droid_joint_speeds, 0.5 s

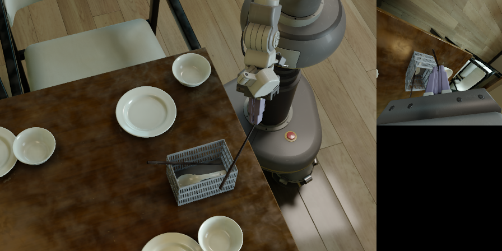R joints 28 23 33 122 3 14 4, 517 56 206, 41 23 -88, 6 96 28, 3. Torso joints 107. Camera 1386 217 1563, -48 -19 -85, -43 90 4

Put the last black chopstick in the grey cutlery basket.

[-0.55, -0.01, -0.49, -0.13, 0.24, 0.03, 0.95, 1.00, 0.000]
